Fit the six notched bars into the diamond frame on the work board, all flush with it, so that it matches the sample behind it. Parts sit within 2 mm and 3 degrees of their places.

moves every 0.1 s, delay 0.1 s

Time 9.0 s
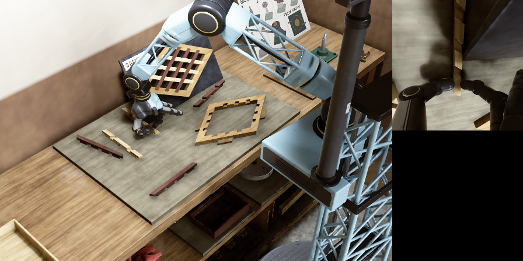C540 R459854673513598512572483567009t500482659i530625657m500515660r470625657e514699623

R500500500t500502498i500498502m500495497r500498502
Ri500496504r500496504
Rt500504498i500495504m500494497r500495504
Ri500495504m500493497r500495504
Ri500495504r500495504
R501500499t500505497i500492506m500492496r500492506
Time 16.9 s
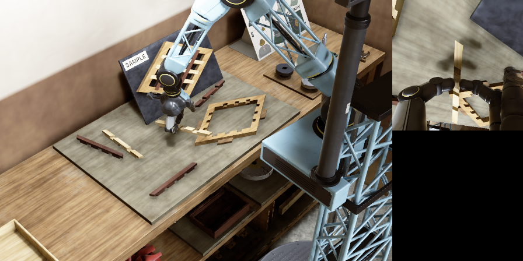C540 R487841664504599516527483595008t500482658i530608670m500513660r470600675e534674619

R557499532499476499500
R554500530499477499500
R552500528499478499500
R551501528499480500500e529491531
R550503528499484500500e526495528
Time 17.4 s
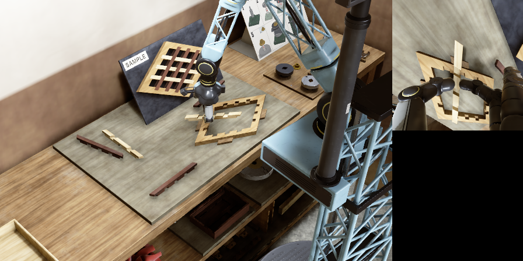C540 R515840680498599515485485598008t500482658i530608670m500513660r470600675e551666638

R544506525499489500500e520499526
R533511519e511504522
R520512511500499499500e502507516
R508511505e496507509
R503507501e494505503
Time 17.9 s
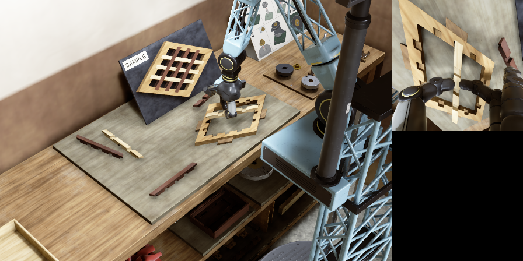C540 R532845690496599514472485595008t500482658i530608670m500513660r470600675e559666650

hold
hold
R499500500501499500500
hold
hold
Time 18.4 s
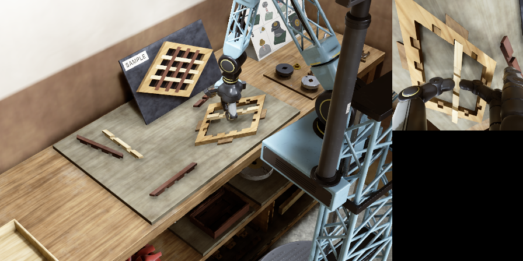C540 R532846690496599515471485595008t500482658i530608670m500513660r470600675e558668651

R500500500499500500500
R498502500497500500500
R497504500496500500500
R498506500
R499506500
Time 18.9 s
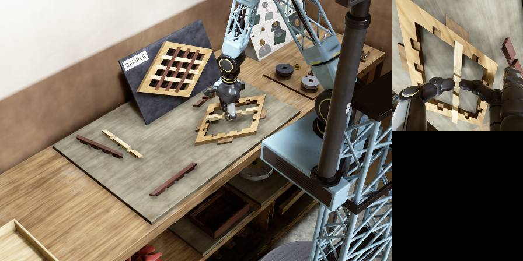C540 R531847690496599511471488595008t500482658i530608670m500513660r470600675e559669654

R500506501
R501505501
R501505499
R500504499
R500503501
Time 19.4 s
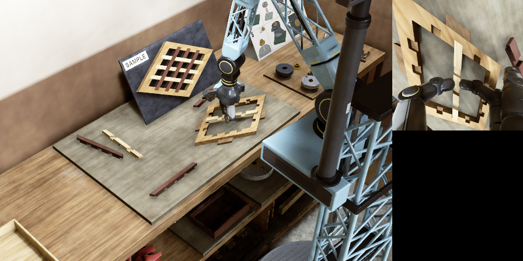C540 R531850690496599511471489595008t500482658i530608670m500513660r470600675e558671656

R501501502
R502501501
R501502499
R500502499
R500502500
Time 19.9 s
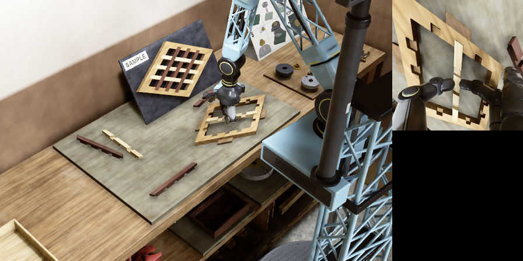C540 R532851690496599511471489595008t500482658i530608670m500513660r470600675e557672657

hold
hold
hold
Rt500504498m500494497
Rt500501500m500499500
Rt500499500m500501500
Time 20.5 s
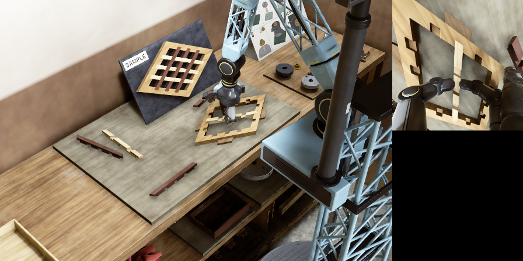C540 R531852690496599511471489595008t500482658i530608670m500514660r470600675e557672657

hold
Rt500498500m500501500
Rt500498500m500502500
Rt500495500m500505500
Ri500507495m500506500r500511493
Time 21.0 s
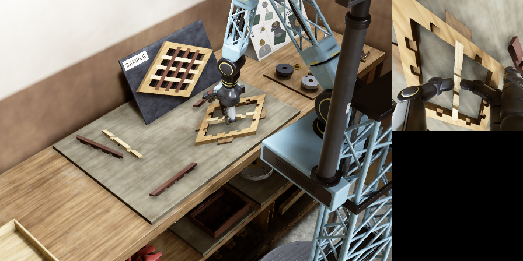C540 R532852690496599511471489595011t500481658i530608670m500515661r470600675e557672657

Rt500497500i500508494r500518488
Rr500519487
Ri500505496r500514490
Ri500505496m500500499r500509493
hold
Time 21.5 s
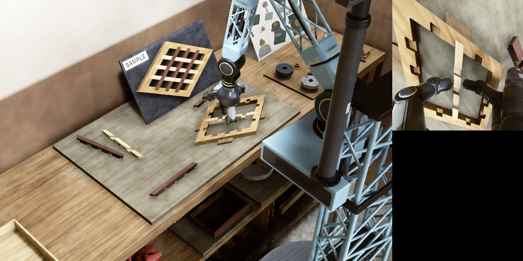C540 R532852690496599511471488595020t500477658i530614666m500521661r470621661e557672657

Ri500505496r500503497
Ri500505496
Ri500505496
Ri500505496
R500497500i500505496
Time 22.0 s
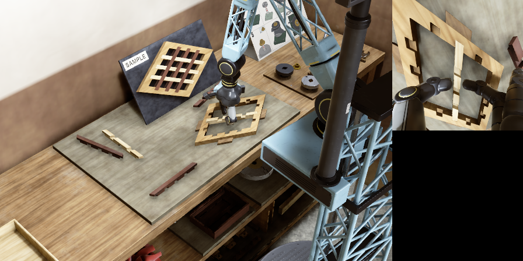C540 R532852690496599511471488595020t500477658i530621661m500520660r470624657e557672657

R500491500
R499486503
R497484511500500499500
R496489516
R496503514499500499500
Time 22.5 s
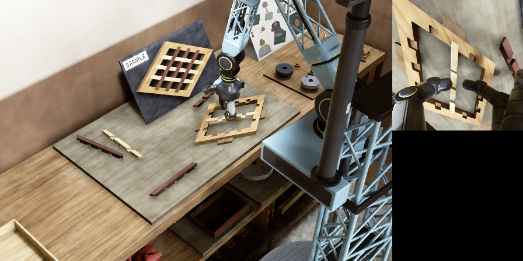C540 R531846693497599511471488595020t500477658i530624657m500520660r470625657e560669656

R498513507
R499513503
R500506501
hold
hold
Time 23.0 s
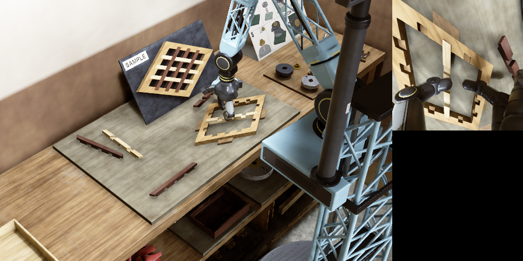C540 R530850696497599510471490595020t500477658i530625657m500520660r470625657e559672660

hold
hold
R500502500
R500504500
R500504500
R500502500
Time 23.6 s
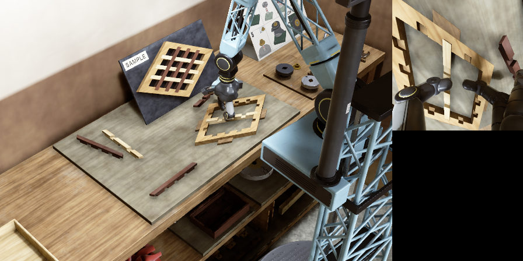C540 R530851696497599510471489595020t500477658i530625657m500520660r470625657e558673660

R500501500
R500502499
R499502498
R500502498
R501502500
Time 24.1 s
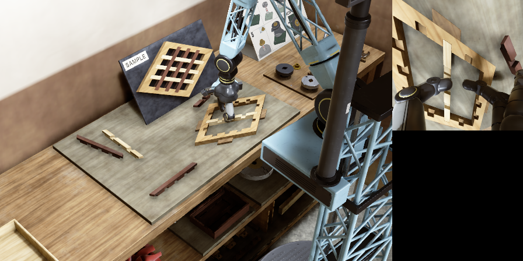C540 R530852695497599510471489595020t500477658i530625657m500520660r470625657e557674660

R502502503
hold
R500502502
R498502500
R497502498
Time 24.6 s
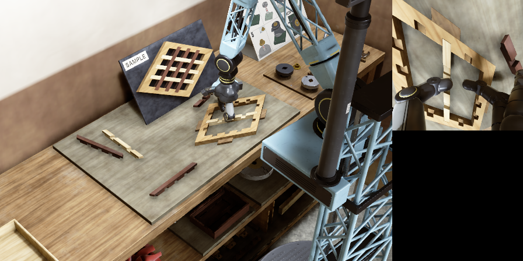C540 R530852696497599510471490595019t500478657i530625657m500520660r470625657e558674661

R499502497
R501502498
R503502500t500498502
R504502503t500497502
R502502503
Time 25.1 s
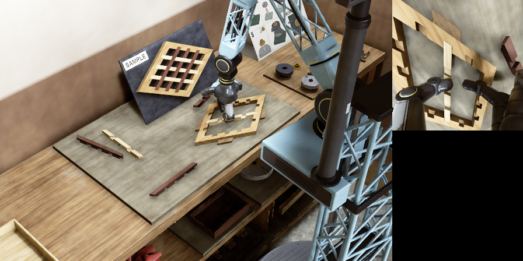C540 R530852695497599510471490595018t500479657i530625657m500520660r470625657e557674661

R500502502
R498503499t500497502
R498503498t500497503
hold
R500502500
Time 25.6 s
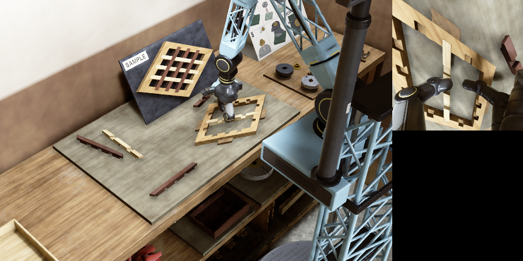C540 R530852696497599510471490595019t500478657i530625657m500520660r470625657e557674661

hold
R501503500
Rt500497503
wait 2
R501495500t500496504
R502486502
R509477511500497500500t500498501
